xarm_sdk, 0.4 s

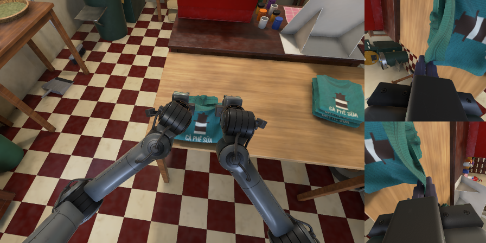R 631 -94 935, 77 1 -64, 64 0 77, 7. L 624 62 935, 77 1 -64, -64 0 -77, 6. Base. Head 8 58. Camera 228 10 1436, 53 7 -85, 14 -99 0
right.set_servo_cartesian([630.7, -93.6, 934.6, 129.5, -0.2, 90.7])
right.set_gripper_position(61)
left.set_servo_cartesian([624.4, 62.2, 935.0, -129.6, 0.1, -89.5])
left.set_gripper_position(56)
base.move(0.0, 0.0, 0.0)
head.move(8.0, 57.9)

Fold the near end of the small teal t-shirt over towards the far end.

right.set_servo_cartesian([647.2, -93.4, 917.6, 135.8, 0.0, 90.8])
right.set_gripper_position(48)
left.set_servo_cartesian([640.3, 64.6, 917.0, -135.7, 0.0, -89.5])
left.set_gripper_position(50)
base.move(-0.2, 0.0, 0.0)
head.move(7.9, 57.9)
